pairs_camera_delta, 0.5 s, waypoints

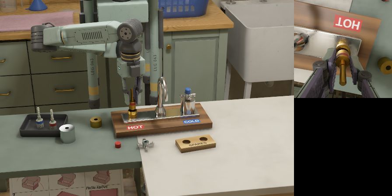R -52 1 1669, 1 90 43, -93 17 -33, 22. Camera 838, -2 -90 -44

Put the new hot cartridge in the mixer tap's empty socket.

position x=+1 y=+5 z=+2 rotation rx=+0.0 ry=+0.1 rz=+0.0 grip=-11
